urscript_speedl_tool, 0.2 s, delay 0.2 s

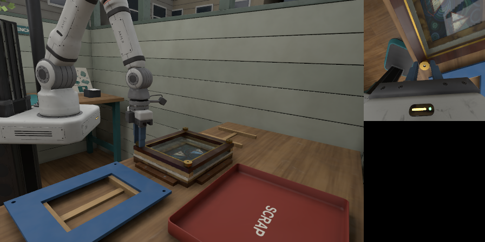R -138 273 704, 0 100 0, 58 0 -81, 31. Base. Camera 351, 1 26 97, 100 -5 0

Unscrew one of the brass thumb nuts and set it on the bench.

speedl(in_tool([0.001, 0.001, 0.001, -0.03, 0.00, 2.25]), a=5)
rq_move(182)
set_base([0.000, 0.000, 0.00])
